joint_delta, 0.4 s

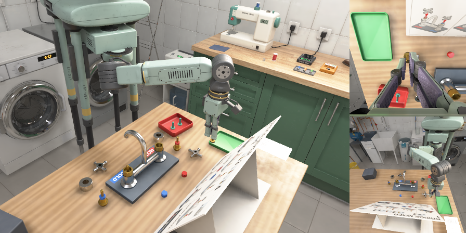R joints 34 112 -83 80 -70 100 31, 782 83 106, 2 -1 -100, 31 -95 1, 7. Torso joints 599. Base. Camera 1291 -498 681, -65 52 -56, 59 80 6

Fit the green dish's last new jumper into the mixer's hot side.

R644501549592520516462493 B500500500
